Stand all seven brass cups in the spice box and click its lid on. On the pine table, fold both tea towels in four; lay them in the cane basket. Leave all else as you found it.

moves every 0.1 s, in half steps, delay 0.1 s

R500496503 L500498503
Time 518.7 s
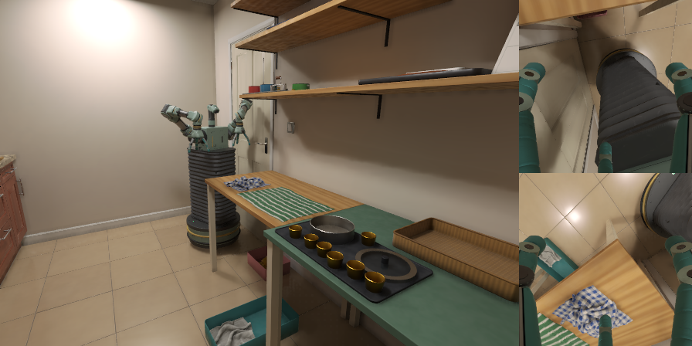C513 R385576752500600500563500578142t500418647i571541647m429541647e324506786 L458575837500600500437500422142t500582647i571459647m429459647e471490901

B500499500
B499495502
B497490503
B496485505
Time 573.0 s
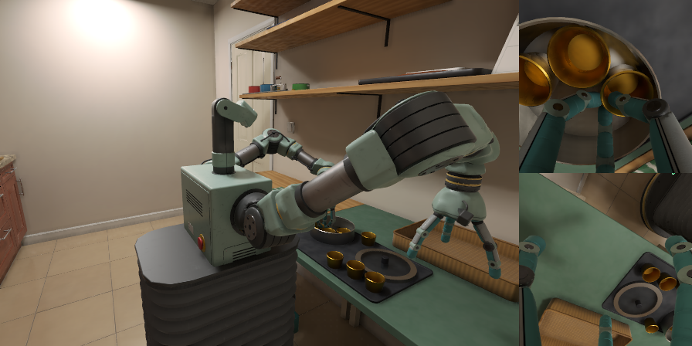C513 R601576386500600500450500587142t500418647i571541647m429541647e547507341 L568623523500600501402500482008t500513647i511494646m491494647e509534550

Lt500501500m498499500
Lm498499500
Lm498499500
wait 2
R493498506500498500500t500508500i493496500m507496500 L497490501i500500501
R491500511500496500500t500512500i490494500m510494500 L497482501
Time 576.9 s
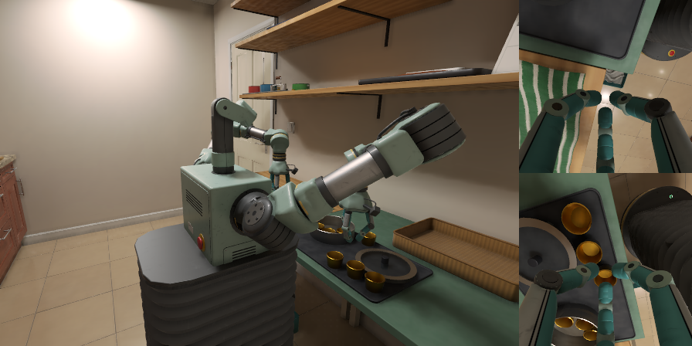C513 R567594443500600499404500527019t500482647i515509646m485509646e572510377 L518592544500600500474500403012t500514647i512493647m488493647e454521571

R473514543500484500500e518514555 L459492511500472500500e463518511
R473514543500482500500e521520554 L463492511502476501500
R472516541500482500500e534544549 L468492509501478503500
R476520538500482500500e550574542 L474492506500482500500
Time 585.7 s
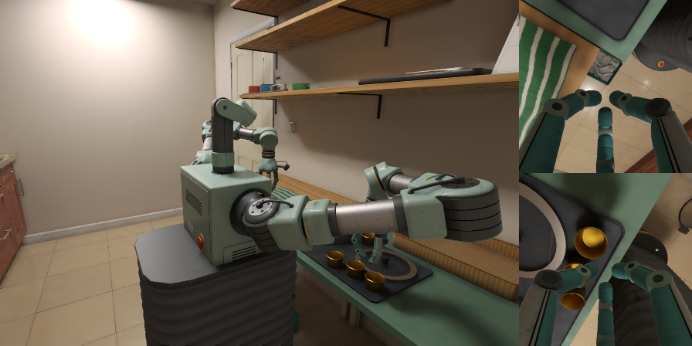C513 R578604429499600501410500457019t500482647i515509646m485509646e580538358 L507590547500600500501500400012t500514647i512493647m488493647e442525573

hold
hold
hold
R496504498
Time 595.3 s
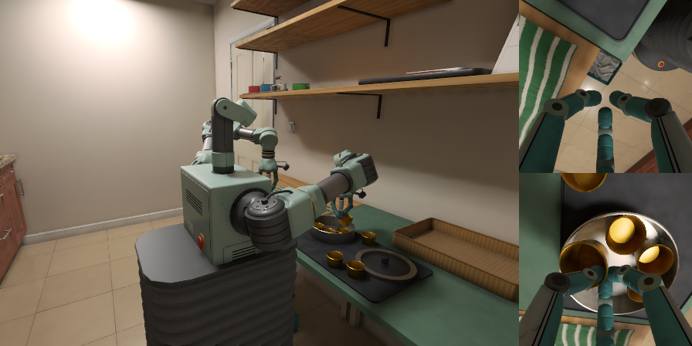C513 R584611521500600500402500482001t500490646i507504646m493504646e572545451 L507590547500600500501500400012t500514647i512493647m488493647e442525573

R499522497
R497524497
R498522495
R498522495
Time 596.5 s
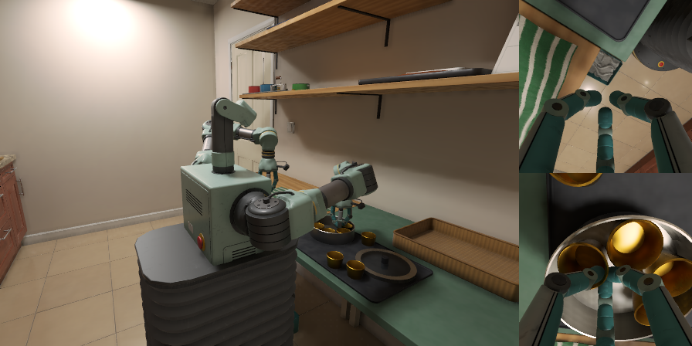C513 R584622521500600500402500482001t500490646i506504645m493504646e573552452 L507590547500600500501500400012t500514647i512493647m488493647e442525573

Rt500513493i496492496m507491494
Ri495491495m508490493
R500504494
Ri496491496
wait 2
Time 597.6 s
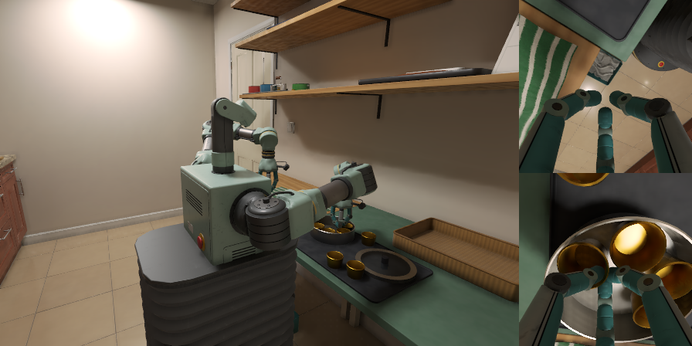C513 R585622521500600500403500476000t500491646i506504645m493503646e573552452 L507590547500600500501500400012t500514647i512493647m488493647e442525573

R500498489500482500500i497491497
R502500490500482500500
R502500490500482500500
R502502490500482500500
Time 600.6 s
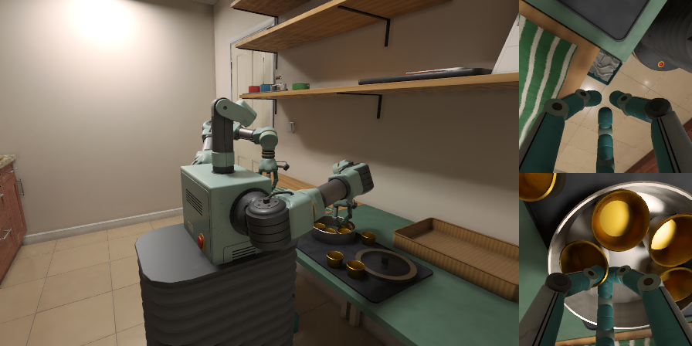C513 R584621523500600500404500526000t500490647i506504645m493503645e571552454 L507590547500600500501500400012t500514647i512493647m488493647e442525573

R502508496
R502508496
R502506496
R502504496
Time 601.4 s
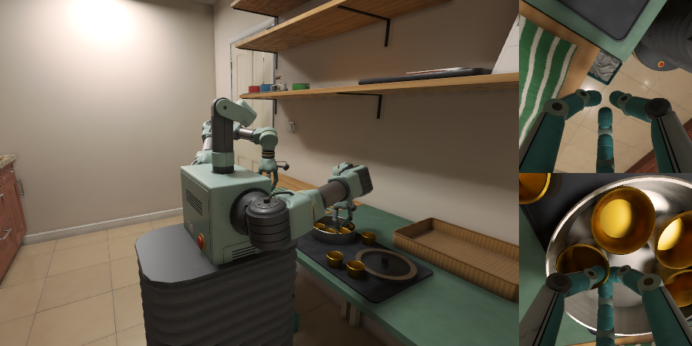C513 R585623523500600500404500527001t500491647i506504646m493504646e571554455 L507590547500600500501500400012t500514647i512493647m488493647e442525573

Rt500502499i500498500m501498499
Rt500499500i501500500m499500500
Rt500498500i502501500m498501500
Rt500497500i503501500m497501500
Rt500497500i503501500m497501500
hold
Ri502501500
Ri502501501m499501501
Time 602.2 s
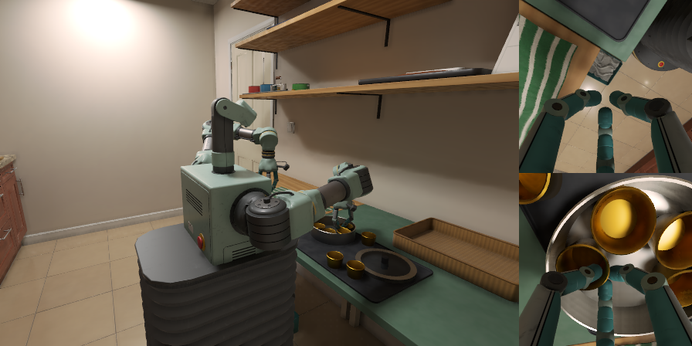C513 R585623523500600500404500527010t500486647i511507646m489506646e571554455 L507590547500600500501500400012t500514647i512493647m488493647e442525573

Rm499501501
Ri502500501
Ri501500500m499501500
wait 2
R499486497t500497500i503502500m497502500
R499474497
R499456497t500497500
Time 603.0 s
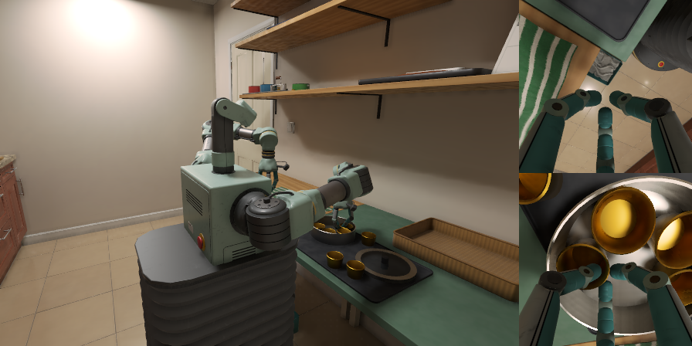C513 R585622524500600500404500527016t500484647i514508646m486508647e570553455 L507590547500600500501500400012t500514647i512493647m488493647e442525573

R497446492500498500500
R495446476500492500500
R491456455500486500500
R488472430500478500500
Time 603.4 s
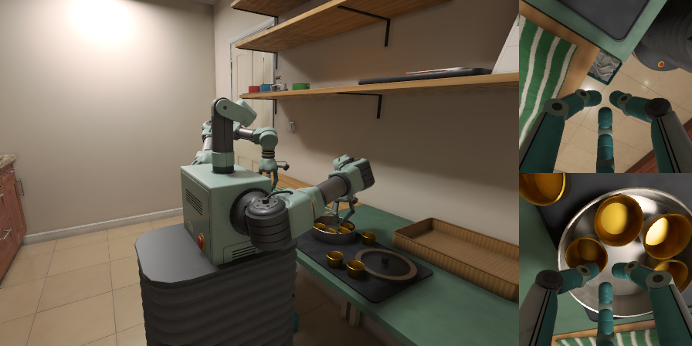C513 R584613521500600500403500523019t500483647i515509647m485509647e572547451 L507590548500600500501500400012t500514647i512493647m488493647e442525573

R484488413499472502500
R483496406499468502500
R482500404499468502500
R481498405500468500500
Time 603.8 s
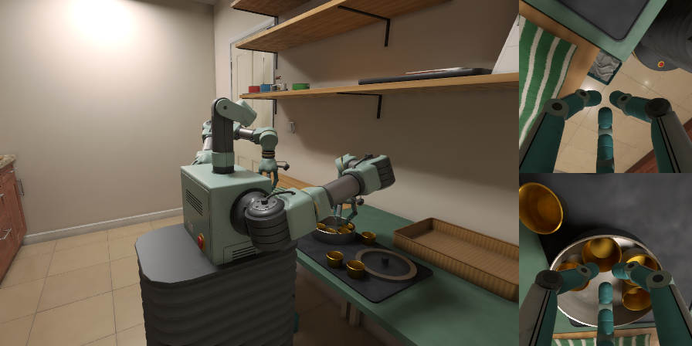C513 R582612506500600500400500506019t500483647i515509647m485509647e581542436 L507590547500600500501500400012t500514647i512493647m488493647e442525573

R481500405500468500500
R481500405500466500500
R482500404500466500500
R482498404499466502500
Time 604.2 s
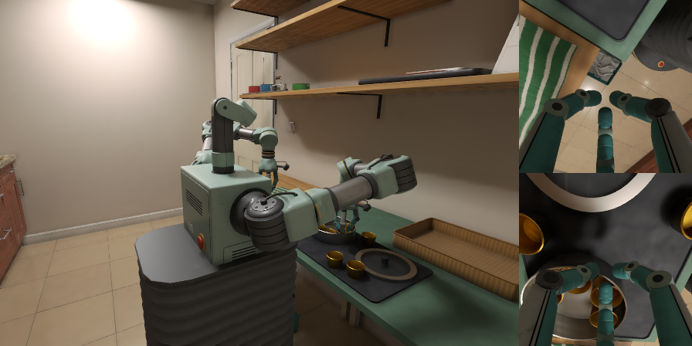C513 R579613490500600500401500486019t500482647i515509647m485509647e586540420 L507590547500600500501500400012t500514647i512493647m488493647e442525573

R483500404499468502500
R483500406499468502500
R483500406500468500500
R481498405500468500500
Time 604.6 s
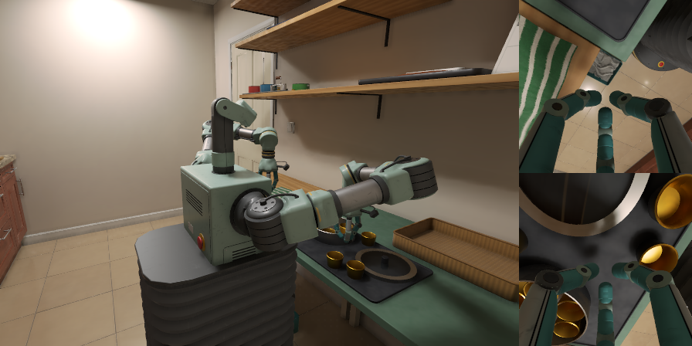C513 R576613474500600500406500467019t500482647i515509647m485509647e589539406 L507590547500600500501500400012t500514647i512493647m488493647e442525573

R482500404500468500500
R482500404500468500500
R483500406500466500500
R481500405500466500500
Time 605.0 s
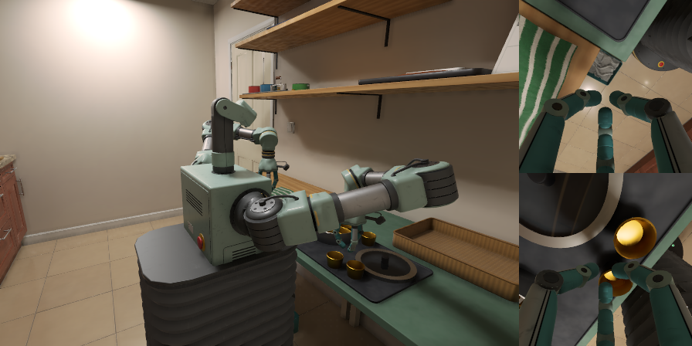C513 R573613457500600501414501449019t500482647i515509647m485509647e589538390 L507590547500600500501500400012t500514647i512493647m488493647e442525573

R483504411499468502500
R486516429499476502500
R491530455498484499500
R494542478
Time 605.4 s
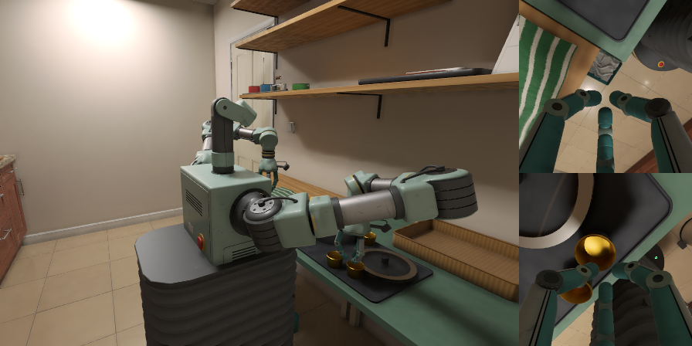C513 R570616444500600501423500436019t500482647i515509647m485509647e587540378 L507590547500600500501500400012t500514647i512493647m488493647e442525573

R498544490
R497538497
R498528499
hold
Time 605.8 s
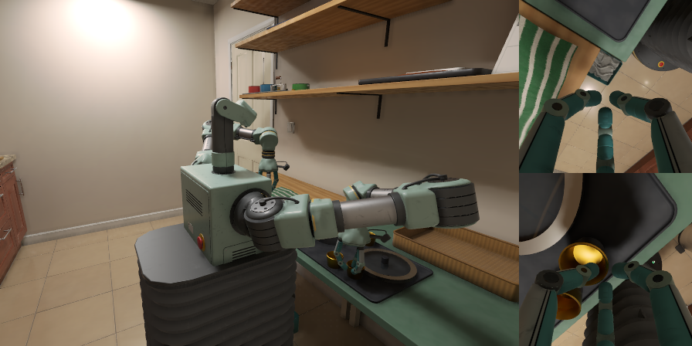C513 R570623443500600500424500435019t500482647i515509647m485509647e588544378 L507590547500600500501500400012t500514647i512493647m488493647e442525573

R499506497
hold
hold
R498498499
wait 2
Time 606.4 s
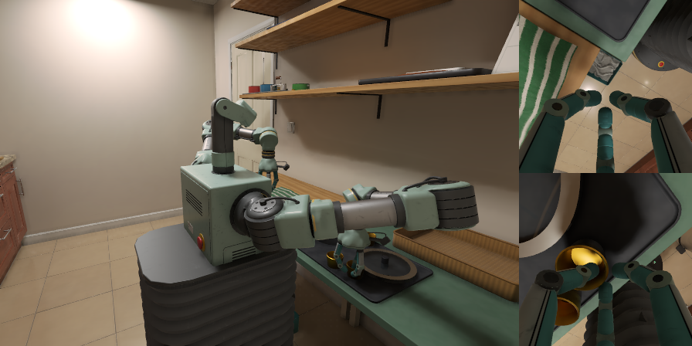C513 R570624443500600500424500435019t500482647i515509647m485509647e589545379 L507590547500600500501500400012t500514647i512493647m488493647e442525573

hold
R499498502
hold
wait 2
Rt500505500i497498500m504498500
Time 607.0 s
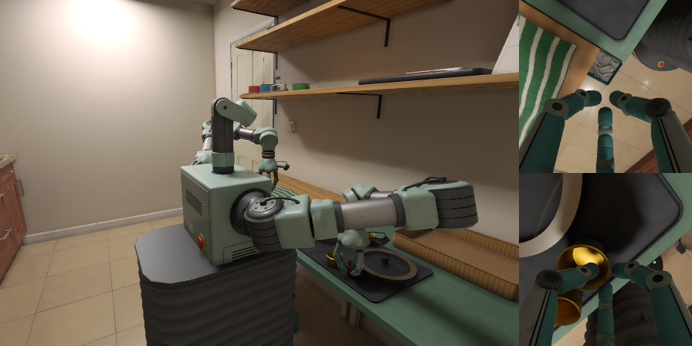C513 R570624444500600500424500435019t500482647i515509647m485509647e589545379 L507590547500600500501500400012t500514647i512493647m488493647e442525573

Rt500506500i496497500m504497500
Rt500506500m504497500
Rt500506500i496497500m505497500
Rt500506500i495498500m505497500
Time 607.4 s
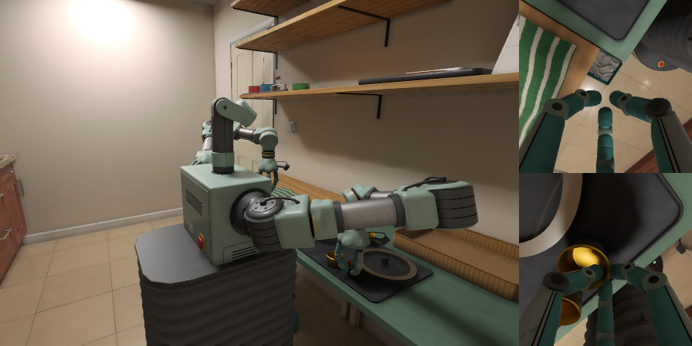C513 R570624444500600500424500435008t500489647i511506647m489506647e589545379 L507590547500600500501500400012t500514647i512493647m488493647e442525573

Rt500506500i495498500m505497500
Rt500503498i497498498m503498498
Rt500506496i493495495m508495495
Rt500510493i489492492m512492491
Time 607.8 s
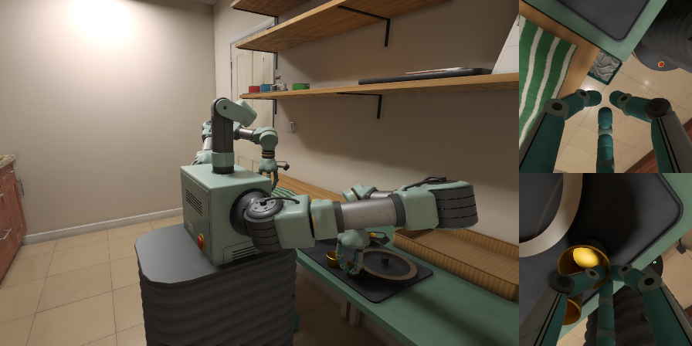C513 R570624444500600500424500435003t500491647i508506646m492505647e589545379 L507590547500600500501500400012t500514647i512493647m488493647e442525573

Rt500512493i488491492m512491491
Ri490492493
Rt500511494m510491493
Ri490492493m509491493
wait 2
R498488499
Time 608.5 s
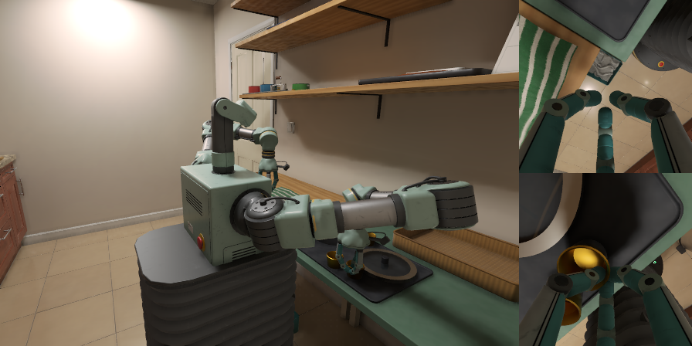C513 R570624444500600500424500435000t500492646i507505645m494505646e589545379 L507590547500600500501500400012t500514647i512493647m488493647e442525573

R496478498i491491493
R498464499
R499454497
R499440497m508490494
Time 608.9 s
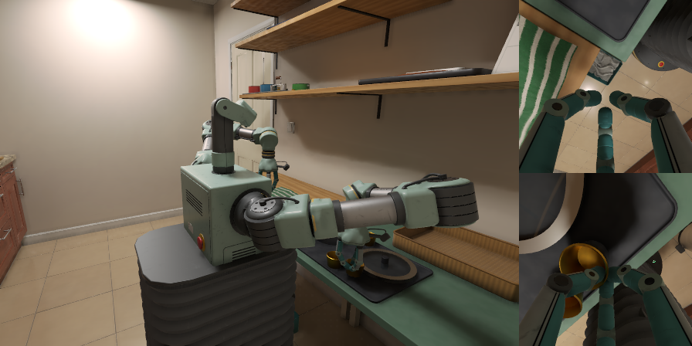C513 R570619444500600500424500435000t500492646i507504645m494505645e588542378 L507590547500600500501500400012t500514647i512493647m488493647e442525573

R498430499
R499426502
R499430508
R501448524i492491494
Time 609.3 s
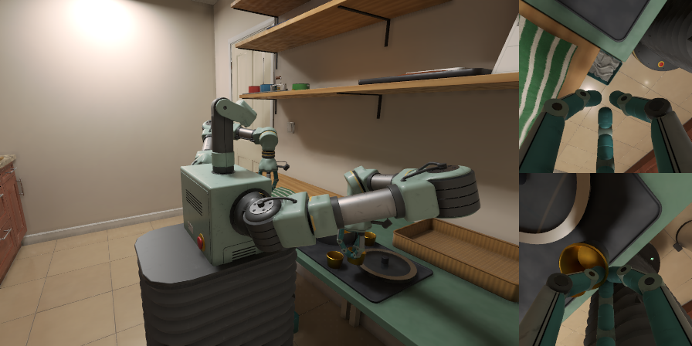C513 R570607444500600500424500435000t500492646i507504645m494504645e586536377 L507590547500600500501500400012t500514647i512493647m488493647e442525573

R503466545e500472541
R505484561
R508492570
R506496574
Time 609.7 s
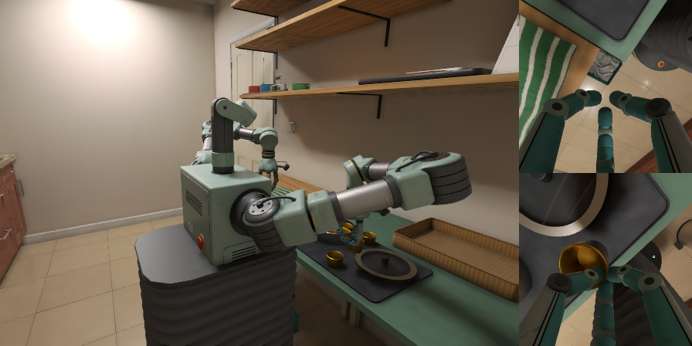C513 R571603454500600500424500435000t500491647i507504645m494504645e586532386 L507590547500600500501500400012t500514647i512493647m488493647e442525573

R506498574502498501500i492492494m507490494
R506498574
R506498574
R506498574
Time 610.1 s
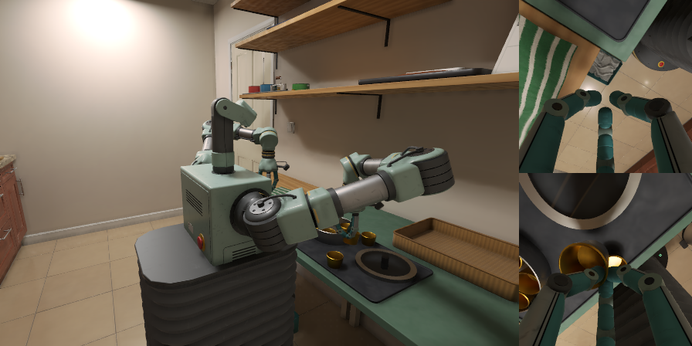C513 R573603467500600500425500434000t500491647i507504645m494504645e587532399 L507590547500600500501500400012t500514647i512493647m488493647e442525573

R506498574t500512493i493492495m506490494
R506498574
R506496574
R506496574500498500500
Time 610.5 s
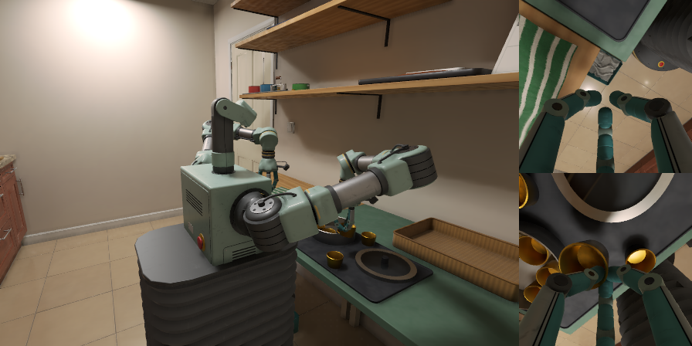C513 R574603480499600500425500434000t500491646i507504645m494504645e585532412 L507590547500600500501500400012t500514647i512493647m488493647e442525573

R507498572
R507498572
R507498572
R506496574
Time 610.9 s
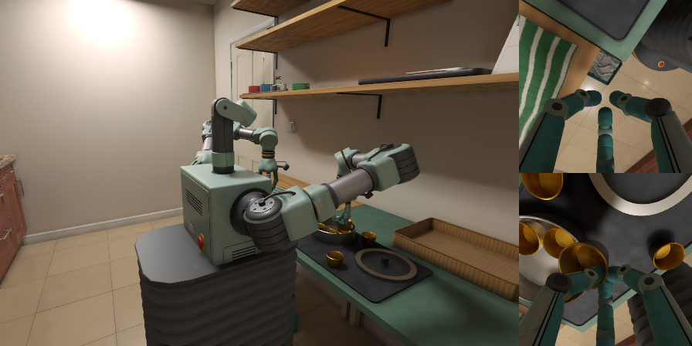C513 R575603494499600500425499434000t500491646i507504645m494504645e583533424 L507590547500600500501500400012t500514647i512493647m488493647e442525573

R506496574t500513493i494492495m505490495
R507498572
R507498572503498499500
R507498572
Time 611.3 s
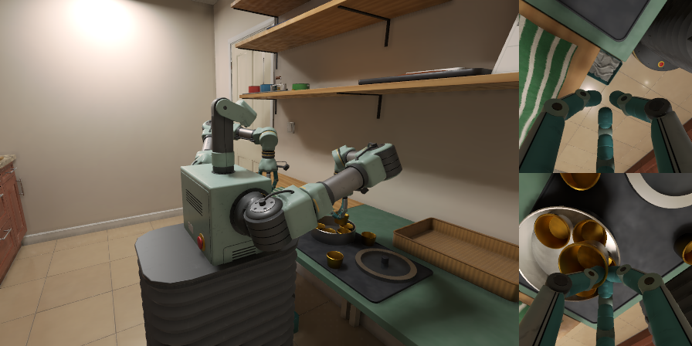C513 R577603507499600500425499433000t500491646i507504645m494504645e578535437 L507590547500600500501500400012t500514647i512493647m488493647e442525573

R506496574
R506496574
R507498572
R505498565
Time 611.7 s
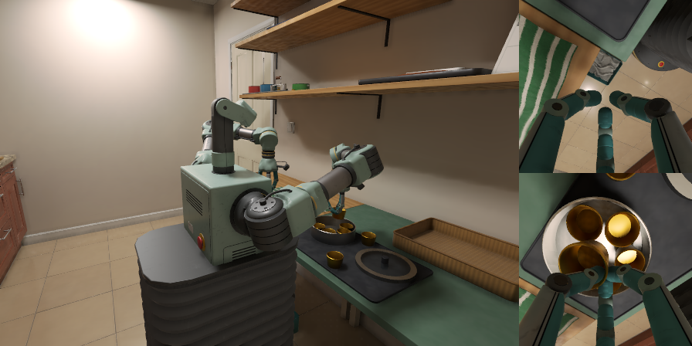C513 R578603519499600500426500433000t500491646i507504645m494504645e573537447 L507590547500600500501500400012t500514647i512493647m488493647e442525573

R505500556i495491495
R503504540
R500510526
R499514513
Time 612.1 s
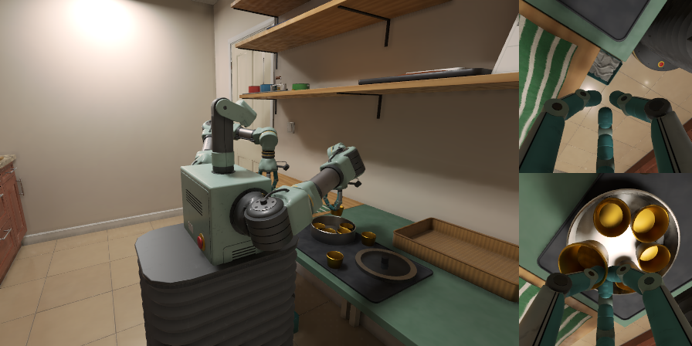C513 R579604529499600500426500433000t500491647i507503645m494504645e563542460 L507590547500600500501500400012t500514647i512493647m488493647e442525573

R499514502
R499510497
hold
R499500497500498500500
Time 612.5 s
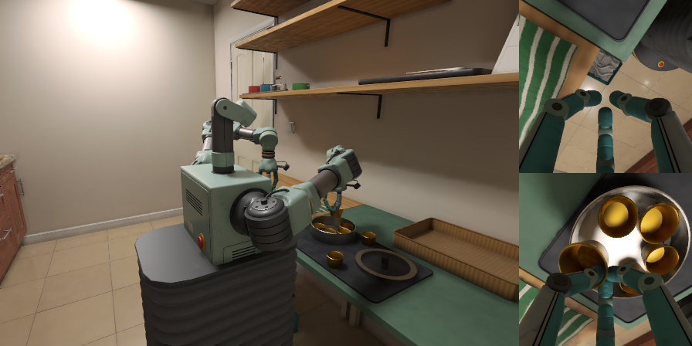C513 R579607530499600500426500433000t500491647i507503645m494504645e563544461 L507590547500600500501500400012t500514647i512493647m488493647e442525573

hold
hold
R498496495
hold
hold
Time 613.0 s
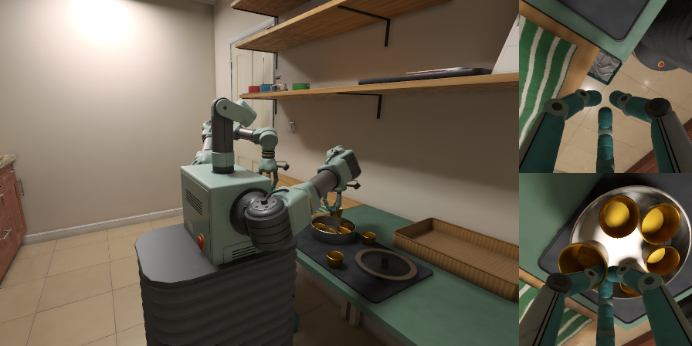C513 R579607530499600500426500432000t500491647i507503645m494504645e563544461 L507590547500600500501500400012t500514647i512493647m488493647e442525573

R500500496
R500504494
R499508493t500514492m504490495
R499512491500498500500
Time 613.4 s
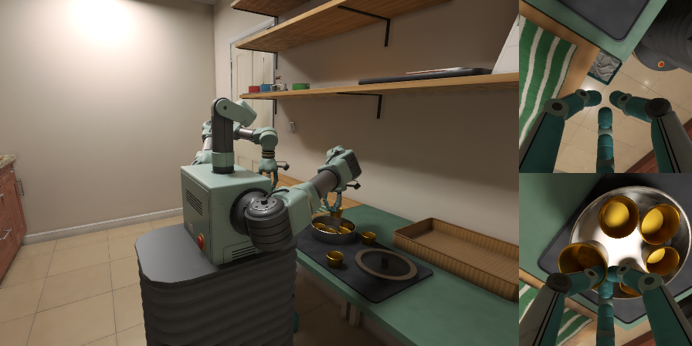C513 R579607530499600500426500432000t500491647i507503645m494504645e563544461 L507590547500600500501500400012t500514647i512493647m488493647e442525573

R499516491
R499520491501496498500
R499520491501496498500
R499522491
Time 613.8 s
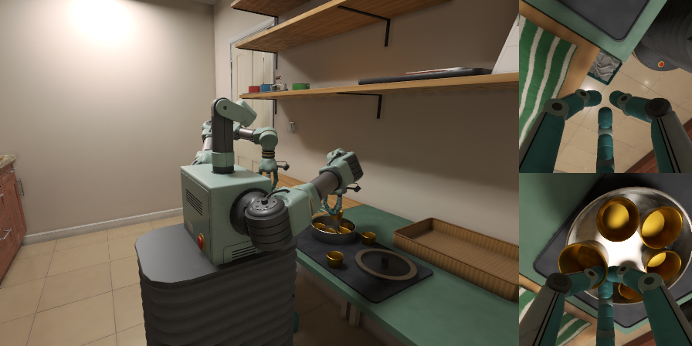C513 R579611529500600500427500431000t500491646i507503645m494504645e564546460 L507590547500600500501500400012t500514647i512493647m488493647e442525573

R500522494500498500500
R500522494
R500522496
R500522496
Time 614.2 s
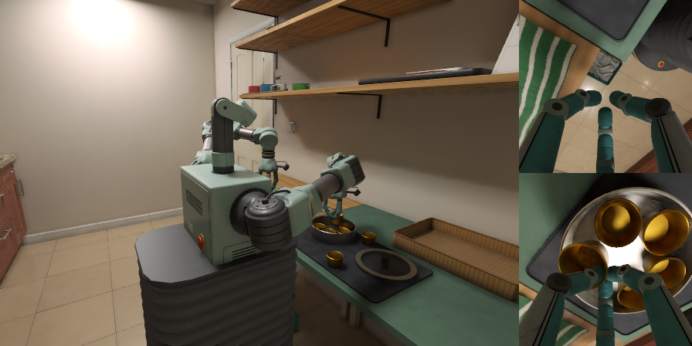C513 R579615529500600500428500430000t500491646i507503645m494504645e565548459 L507590547500600500501500400012t500514647i512493647m488493647e442525573

R500524496
R498522495
R497520497
R499516497
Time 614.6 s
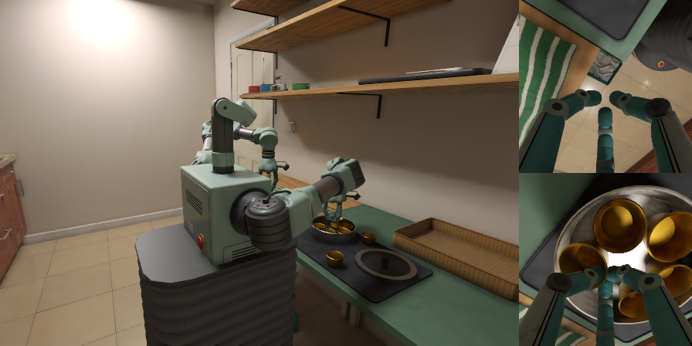C513 R579619529500600500428500430000t500491646i507503645m494504645e566551459 L507590547500600500501500400012t500514647i512493647m488493647e442525573

R498514499
R500512500
R500508500
R501506498
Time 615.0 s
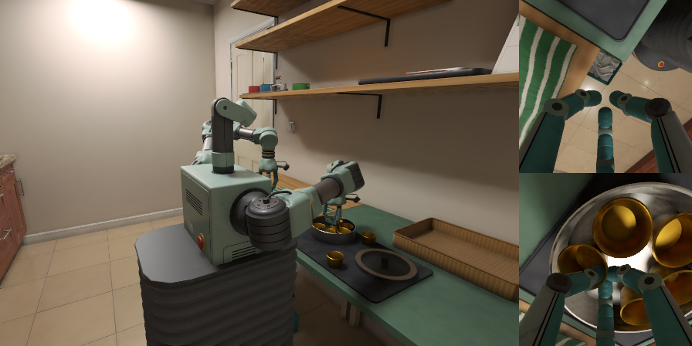C513 R580622529500600500428500430000t500491646i507504645m493504645e565553460 L507590547500600500501500400012t500514647i512493647m488493647e442525573

hold
hold
hold
hold
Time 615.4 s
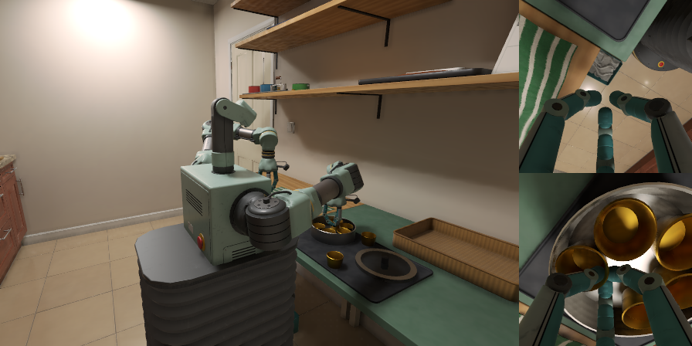C513 R580623529500600500428500430000t500491646i507504645m493504645e565553460 L507590547500600500501500400012t500514647i512493647m488493647e442525573

hold
R498498495
R499498493
hold
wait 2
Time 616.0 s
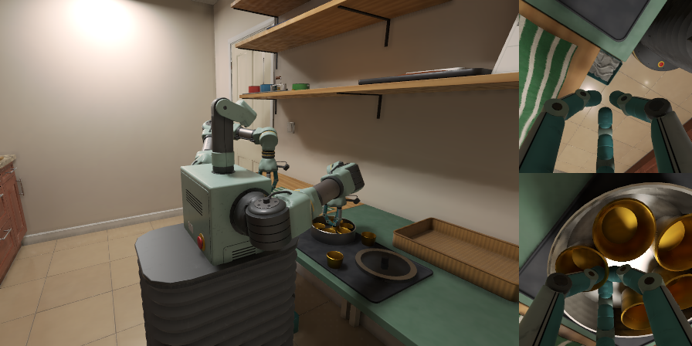C513 R580623529500600500428500430000t500491646i507504645m493504645e566553460 L507590547500600500501500400012t500514647i512493647m488493647e442525573

Rt500511494i496494497m504494497
Rt500504498i499498499m501497499
Rt500499500i501500500m499500500
Rt500498500i502501500m498501500
Rt500497500i503501500m497501500
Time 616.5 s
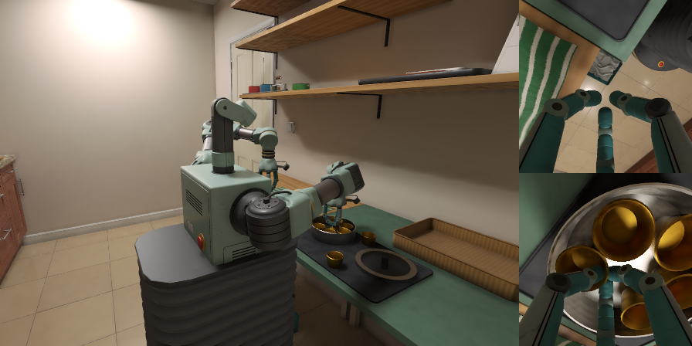C513 R580623529500600500428500430004t500489647i509505646m493505646e566553460 L507590547500600500501500400012t500514647i512493647m488493647e442525573

Rm497501500
Rt500498500
hold
Rt500499500i501501500m498501500
Rt500499500i501501501
Rm498501501
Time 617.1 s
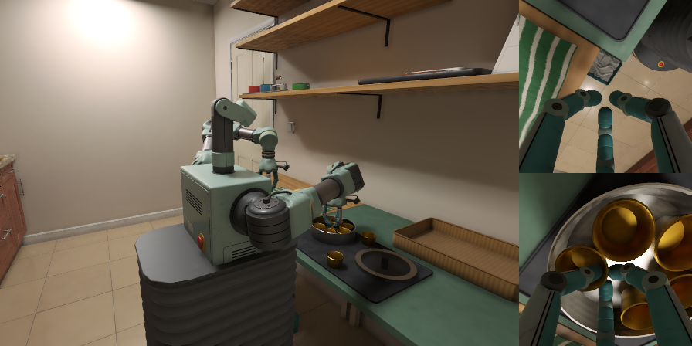C513 R580623529500600500428500430012t500486647i512507647m488507646e566553460 L507590547500600500501500400012t500514647i512493647m488493647e442525573

Ri501501501
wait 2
R498486495t500497500i503502500m497501500
R498474495
R500456496t500497500
R497446492500498500500m499501500
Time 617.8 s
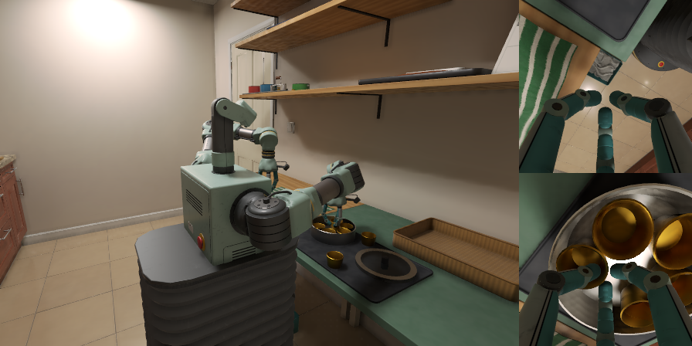C513 R580621529500600500428500430017t500483647i514508647m486508647e566551460 L507590547500600500501500400012t500514647i512493647m488493647e442525573

R493448475500494500500
R489456454500488500500
R483474430500482500500
R480486414500476500500
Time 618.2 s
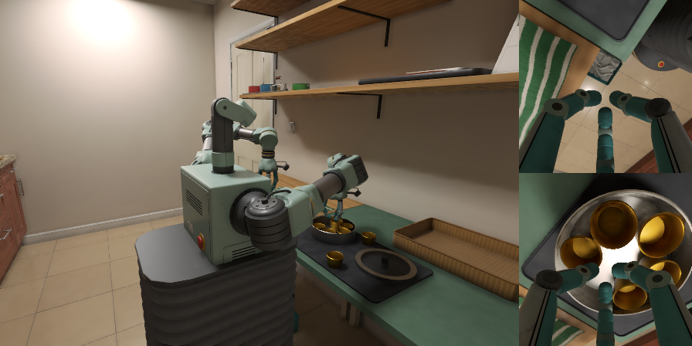C513 R579613524500600500432500427019t500483647i515509647m485509647e570544453 L507590548500600500501500400012t500514647i512493647m488493647e442525573

R476496406500474500500
R475498403500474500500
R475500403500474500500
R477500404500474500500
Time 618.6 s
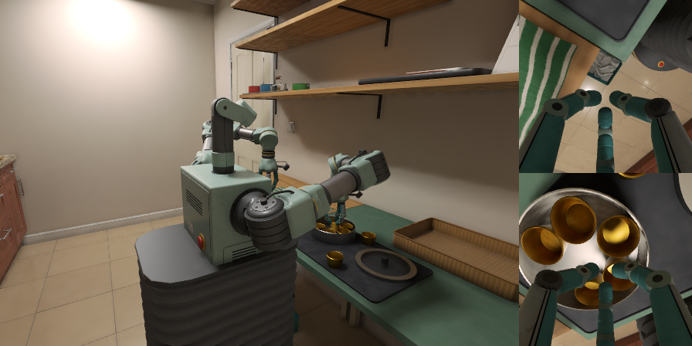C513 R575612509501600500443501418019t500482647i515509647m485509647e579539437 L507590547500600500501500400012t500514647i512493647m488493647e442525573

R477500404499474502500
R477498404499472502500
R477498404499472502500
R477500404498474499500
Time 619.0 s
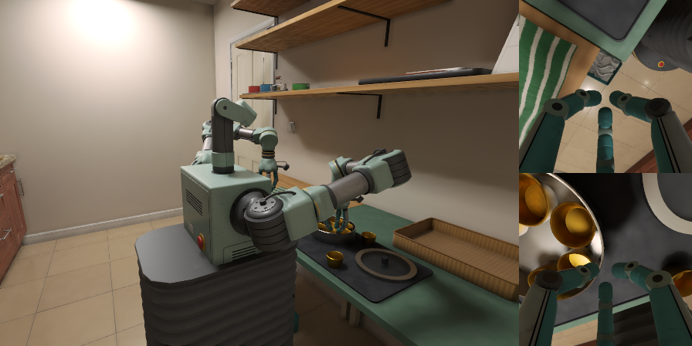C513 R571612493500600501458501409019t500482647i515509647m485509647e584537423 L507590547500600500501500400012t500514647i512493647m488493647e442525573

R477500404498474499500
R475500403498474499500
R477500404499474502500
R477500404499474502500
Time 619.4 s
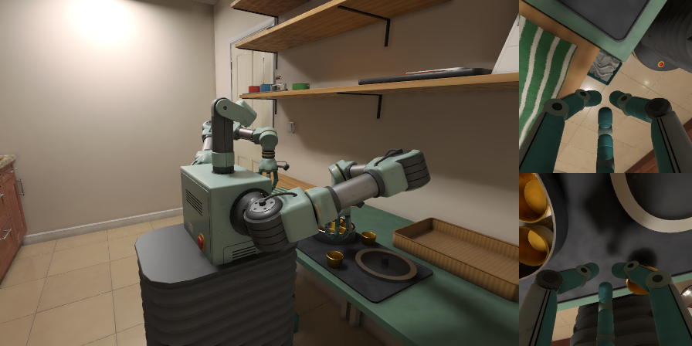C513 R567613476501600500472500404019t500482647i515509647m485509647e587535409 L507590547500600500501500400012t500514647i512493647m488493647e442525573

R477500404499474502500
R477502408500474500500
R482516428500480500500
R487530449500486500500
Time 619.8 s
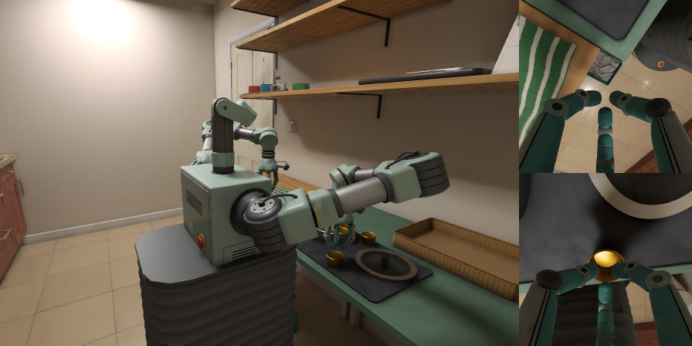C513 R564613460500600501488501401019t500482647i515509647m485509647e588535396 L507590547500600500501500400012t500514647i512493647m488493647e442525573

R492540473
R496542488
R499538497
R498528499
